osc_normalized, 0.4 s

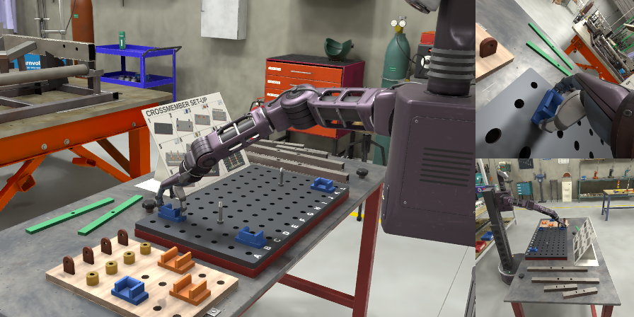R 651 -302 43, 1 0 -100, 97 -25 1, 57, tips 13 4 104, 20 73 105, 5 74 105, -9 34 49, -18 34 44. Base. Camera 135 833 588, 27 -91 -31, -95 -30 3

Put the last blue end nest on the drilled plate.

[-0.001, 0.015, 0.125, 0.000, 0.000, 0.000, -0.47, 0.000, 0.000, 0.000, 0.000, 0.009, 0.000, 0.000, 0.000, 0.000, 0.001, -0.001, 0.028, 0.000, 0.006, 0.001, 0.000, 0.000, 0.000]
